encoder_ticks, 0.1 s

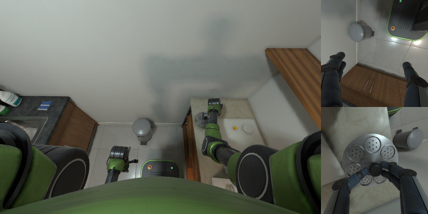R joints 18 16 65 -29 -78 -92, 525 -390 901, 4 19 -98, 18 96 20, 24, tips 0 -20 146, 12 20 147, -12 21 147. L joints -3 -44 125 0 -105 9, 173 231 953, 28 9 -96, -96 -6 -28, 126, tips 0 75 145, 12 -74 147, -12 -74 147. Torso joints 833. Base. Camera 98 1 1821, 50 1 -87, 3 -100 0
2250,2227,2792,1717,1156,1001,24,0,-20,146,12,20,147,-12,21,147,2014,1547,3468,2043,858,2149,126,0,75,145,12,-74,147,-12,-74,147,833,0,0,2048

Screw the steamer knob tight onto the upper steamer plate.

2252,2253,2752,1751,999,1324,7,0,-7,140,12,10,143,-12,10,143,2014,1547,3468,2043,858,2148,126,0,75,145,12,-74,147,-12,-74,147,832,0,0,2048
